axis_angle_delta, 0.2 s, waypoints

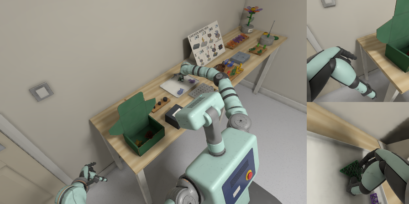R 751 -483 801, 0 0 -100, 74 -67 0, 18, tips 14 17 90, 14 59 91, 5 37 60. L 442 412 974, 0 -57 -82, -100 0 0, 61, tips 13 11 103, 13 -89 104, 5 -37 63. Base. Camera 15 403 1698, 56 -43 -71, -67 -74 -8

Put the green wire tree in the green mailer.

right position: 0.0 0.0 0.0; rotation: 0.22 0.95 0.20 0.1; gripper: 1.3; thumb: 0.0 0.1 0.0; index: 0.0 -0.5 -0.1; middle: 0.0 0.0 -0.3
left position: 0.0 0.0 0.0; rotation: -0.76 0.65 -0.03 0.4; gripper: 6.1; thumb: 0.0 0.0 0.0; index: 0.0 0.0 0.0; middle: 0.0 0.0 0.0
base: 0.0 0.0 0.0
